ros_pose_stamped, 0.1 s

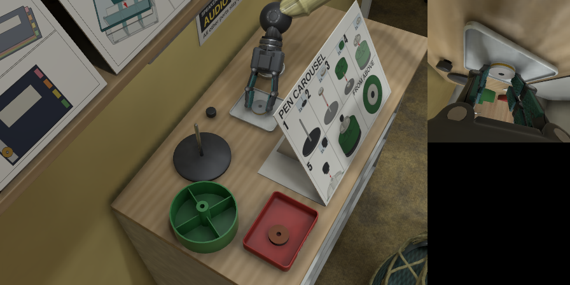R 753 -16 38, -19 71 -68, -97 -25 1, 46. Camera 343 684 1001, 38 -44 -81, -83 -55 -9
pose: {position: {x: 0.7528, y: -0.0155, z: 0.0377}, orientation: {x: -0.724, y: 0.563, z: 0.318, w: 0.243}}
gripper: {position: 0.0458}

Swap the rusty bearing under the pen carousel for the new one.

pose: {position: {x: 0.7533, y: -0.0140, z: 0.0554}, orientation: {x: -0.724, y: 0.562, z: 0.318, w: 0.243}}
gripper: {position: 0.0363}
